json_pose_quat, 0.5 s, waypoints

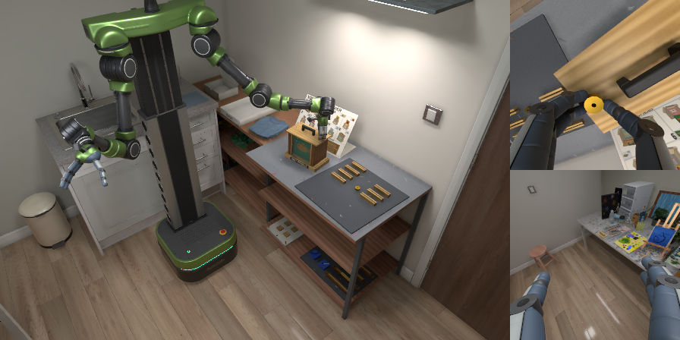R 473 -557 499, 71 -50 -50, -57 -82 0, 126, tips 0 -75 146, 12 74 147, -12 74 147. L 503 641 210, 0 0 -100, -85 53 0, 20, tips 0 19 145, 12 -18 147, -12 -18 147. Base. Camera 1652 -627 1331, -64 45 -63, 60 80 -4
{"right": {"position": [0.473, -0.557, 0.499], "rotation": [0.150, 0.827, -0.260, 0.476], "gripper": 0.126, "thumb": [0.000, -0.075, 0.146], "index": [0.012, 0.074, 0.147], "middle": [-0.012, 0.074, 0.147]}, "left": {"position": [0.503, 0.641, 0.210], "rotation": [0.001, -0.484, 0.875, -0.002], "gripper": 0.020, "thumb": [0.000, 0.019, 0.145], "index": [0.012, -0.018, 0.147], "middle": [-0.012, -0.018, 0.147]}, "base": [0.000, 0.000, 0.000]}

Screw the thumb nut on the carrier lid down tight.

{"right": {"rotation": [0.149, 0.827, -0.261, 0.476]}, "left": {"position": [0.504, 0.642, 0.210], "rotation": [-0.001, -0.002, 1.000, -0.002], "gripper": 0.001, "thumb": [0.000, 0.000, 0.137], "index": [0.012, -0.003, 0.142], "middle": [-0.012, -0.001, 0.141]}}
